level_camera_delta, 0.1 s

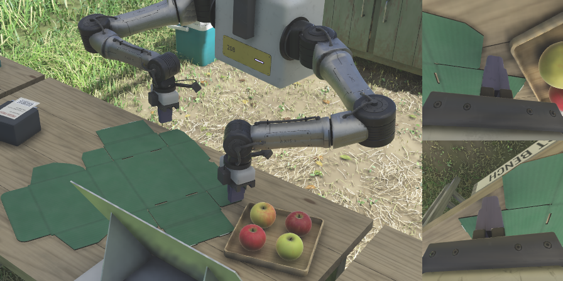R -128 1006 1715, 0 100 1, 46 1 -89, 0. L 77 1005 1324, 0 100 0, 47 0 -89, 0. Base. Camera 1846, 1 54 84, 100 -1 0

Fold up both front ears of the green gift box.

R501510500500500500500 L500510500500500500501 B500500500
